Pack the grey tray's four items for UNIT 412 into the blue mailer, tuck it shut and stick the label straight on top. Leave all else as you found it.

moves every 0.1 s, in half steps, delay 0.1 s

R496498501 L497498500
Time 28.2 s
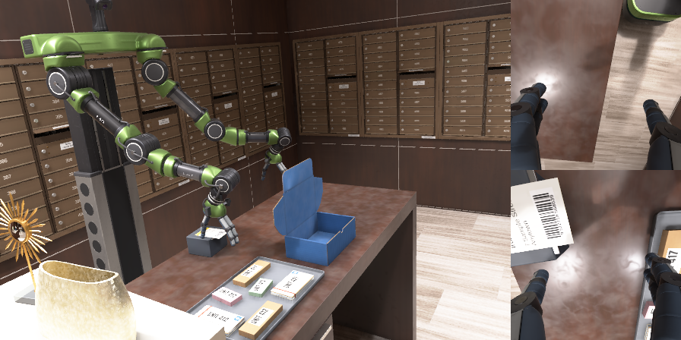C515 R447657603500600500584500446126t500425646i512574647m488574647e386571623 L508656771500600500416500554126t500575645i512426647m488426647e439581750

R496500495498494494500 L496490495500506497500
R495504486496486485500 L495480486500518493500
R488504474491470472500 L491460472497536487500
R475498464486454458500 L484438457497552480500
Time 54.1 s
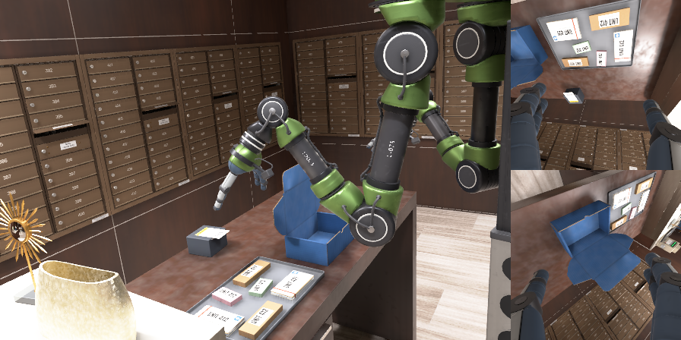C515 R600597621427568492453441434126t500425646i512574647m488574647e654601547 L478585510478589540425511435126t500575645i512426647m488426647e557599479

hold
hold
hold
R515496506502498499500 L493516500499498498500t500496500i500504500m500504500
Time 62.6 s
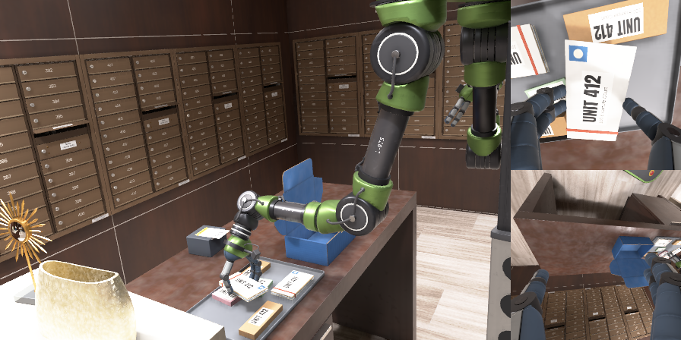C515 R677578650444583510467489406126t500425646i512574647m488574647e672594578 L473661532499600499421499438073t500544645i512455647m488455647e553597489

L603476585502546499500
L601476586502546499500
L601476586502548499500
L601476586502548499500
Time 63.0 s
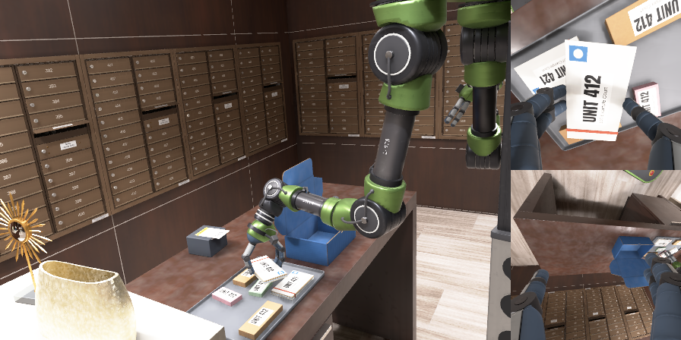C515 R676578650444583510467489406126t500425646i512574647m488574647e672594578 L490657547499600500408499461073t500544645i512455647m488455647e562599487

L600478588502548499500
L598480589502548499500
L596482593502548499500
L593484595502548499500
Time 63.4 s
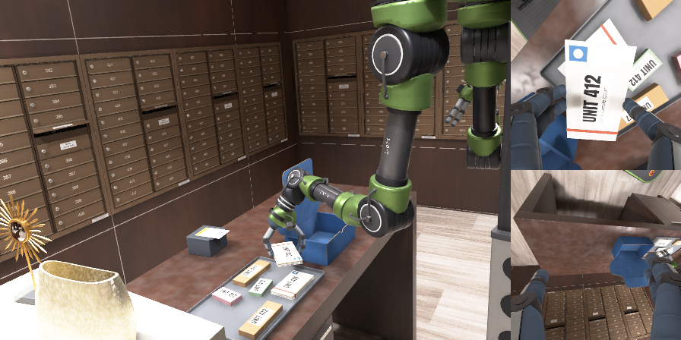C515 R677578650444583510467489406126t500425646i512574647m488574647e672594578 L509653564499600500400499492073t500544645i512455647m488455647e566599489

L591486599502548499500
L586490603500550500500
L581492606500550500500
L574494610500550500500
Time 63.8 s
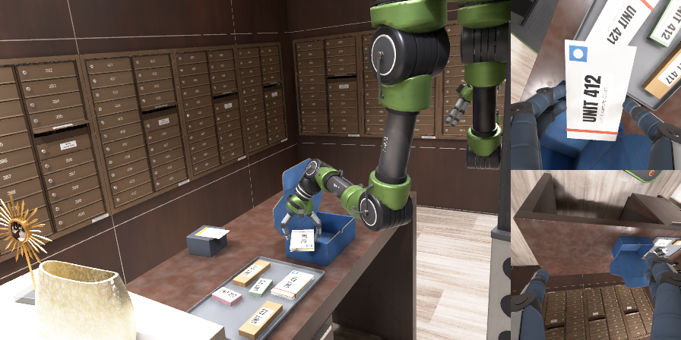C515 R677578651444583510467489406126t500425646i512574647m488574647e672594578 L525651582499600500402499522073t500544645i512455647m488455647e567597496

L563494613502550499500
L552494611502548499500
L539494594500538497500
L526494571502528499500
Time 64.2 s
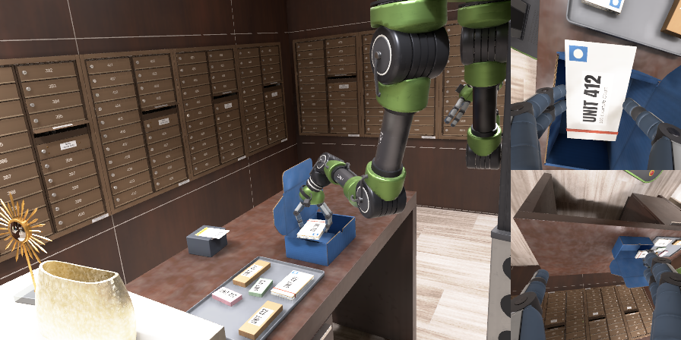C515 R677578651444583510467489406126t500425646i512574647m488574647e672594578 L536651601499600499413500549073t500544645i512455647m488455647e567593509

L515496539502516499500
hold
hold
L500498497
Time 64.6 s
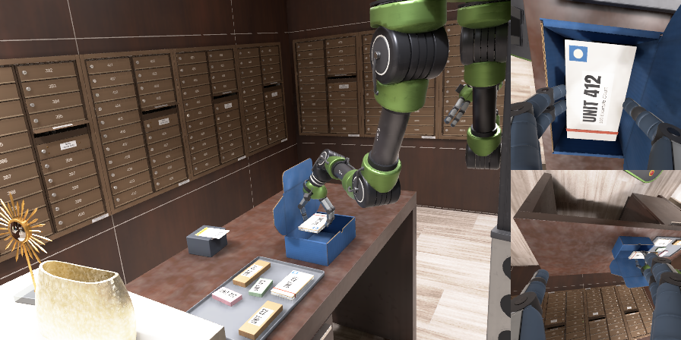C515 R676578651444583510467489406126t500425646i512574647m488574647e672594578 L538650609500600499418500557073t500544645i512455647m488455647e567591513

hold
L499500498
L498512497
L496526495
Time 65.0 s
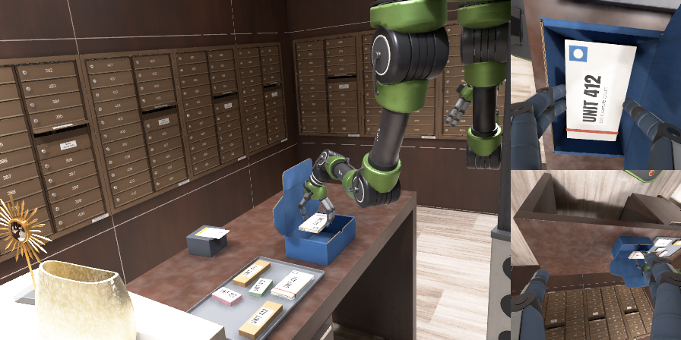C515 R677578650444583510467489406126t500425646i512574647m488574647e672594578 L538650609500600500418500557073t500544645i512455647m488455647e567591513

L498550494
L498566494
L499580496
L499584496
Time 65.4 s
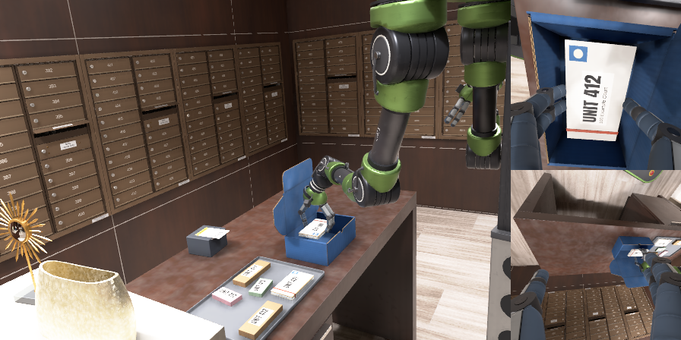C515 R677578650444583510467489406126t500425646i512574647m488574647e672594578 L538658608500600499418500557073t500544645i512455647m488455647e567591514

L500578497
L500568497
L500550497
L500532497
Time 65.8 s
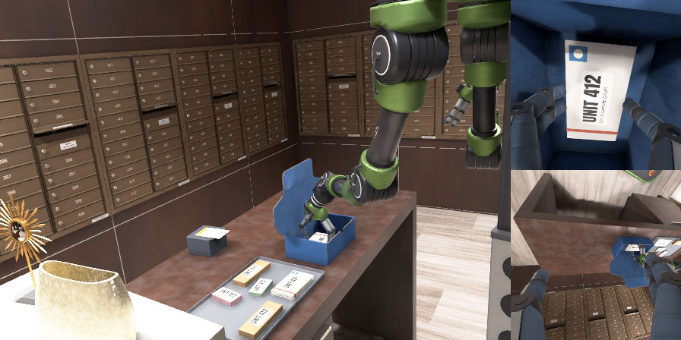C515 R677578651444583510467489406126t500425646i512574647m488574647e672594578 L538671608500600499418500557073t500544645i512455647m488455647e566589517

L501516494
hold
hold
hold
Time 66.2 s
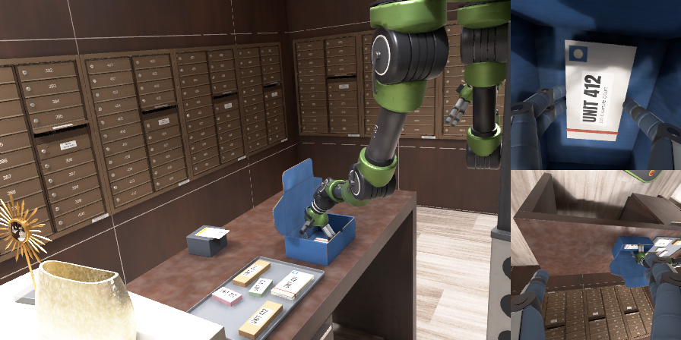C515 R677578650444583510467489406126t500425646i512574647m488574647e672594578 L538676608500600500418500557073t500544645i512455647m488455647e566588519

hold
L499500498t500493500i500506500m500506500
L499502498t500499500i500500501m500500501
Lt500501500i500498500m500498500
Lt500503500i500497500m500497500
L500496497t500504500i500497500m500497500
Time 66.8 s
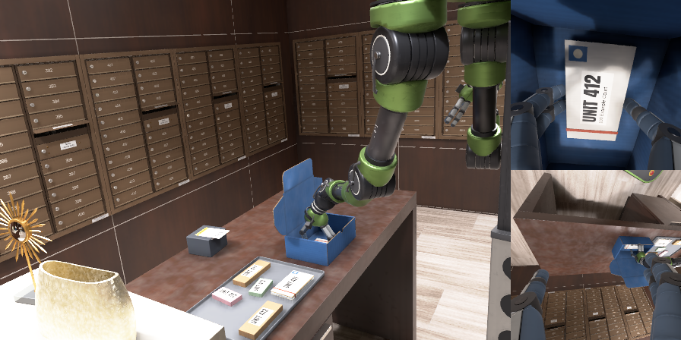C515 R677578651444583510467489406126t500425646i512574647m488574647e672594578 L538676608500600500418500557077t500546645i512452647m488452647e566588519

L500488497t500506500i500496500m500496500
L500462497i500498500m500497500
L500434497t500502500m500499499
L500408497502496499500
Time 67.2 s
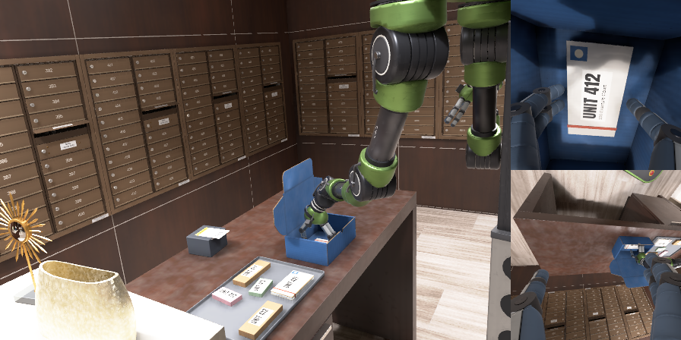C515 R676578651444583510467489406126t500425646i512574647m488574647e672594578 L538673609500600500418500557085t500552645i512449647m488449647e566588518

L498398491504492499500
L494410482513478497500
L487436470523460497500
L479466456538438496500
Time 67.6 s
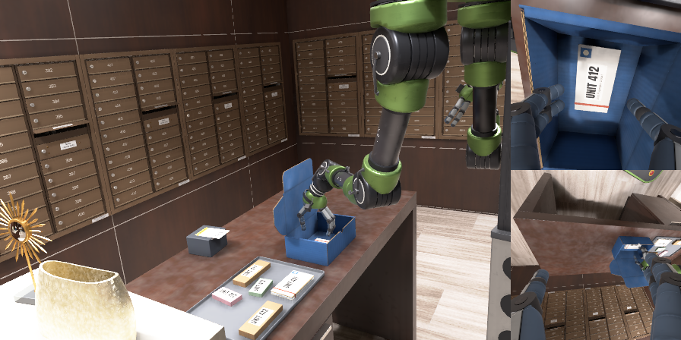C515 R677578650444583510467489406126t500425646i512574647m488574647e672594578 L537657607500600504414498551085t500552645i512449647m488449646e567592512

L469484446548424496500
L461490439556416497500
L457488440560414497500
L458492442562414495500
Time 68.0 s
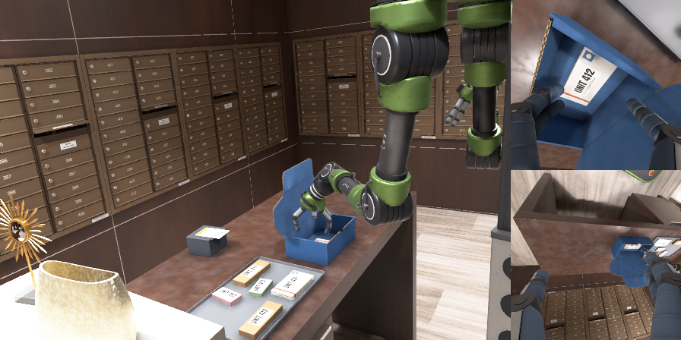C515 R676578650444583510467489406126t500425646i512574647m488574647e672594578 L531654598493593535400492501085t500552645i512449647m488449646e569598493

L459496446564416491500
L459500443564416491500
L458500442567418492500
L455498438567418492500
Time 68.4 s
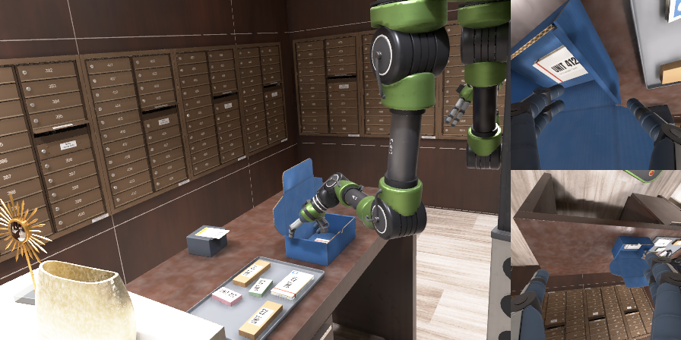C515 R677578650444583510467489406126t500425646i512574647m488574647e672594578 L524653591476579557410503457085t500552645i512449647m488449646e571600483

L457498440567418492500
L458500442567418489500
L459504443567418489500
L458506442567418489500
